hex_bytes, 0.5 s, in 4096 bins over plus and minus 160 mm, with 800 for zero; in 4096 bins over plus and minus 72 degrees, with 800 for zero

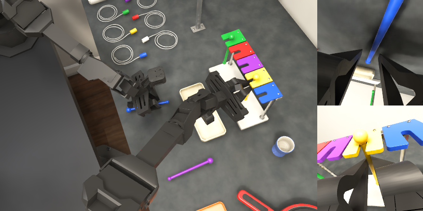R 205 688 385, 83 31 46, 48 2 -88, 7. L -68 815 405, 53 84 4, -19 7 98, 31. Camera 831, -7 90 43, 100 8 0

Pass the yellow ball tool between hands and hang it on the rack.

7FD7F78198088057FE89A7F37F88038067F87FDFFF
